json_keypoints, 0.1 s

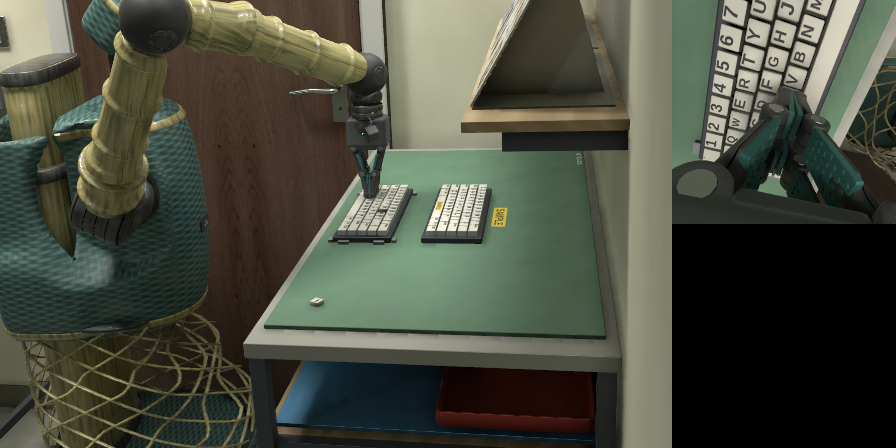R 605 -140 47, 0 -5 -100, -100 9 0, 0. Base. Camera 805 -1936 600, -14 93 -33, 99 13 -7
{"arm": {"points": [605.1, -133.6, 167.2, 614.7, -140.7, 47.4, 594.8, -139.0, 47.4]}, "base": [0.0, 0.0, 0.000]}

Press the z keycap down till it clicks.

{"arm": {"points": [605.3, -138.3, 180.8, 626.2, -149.8, 61.2, 582.4, -145.6, 61.2]}}
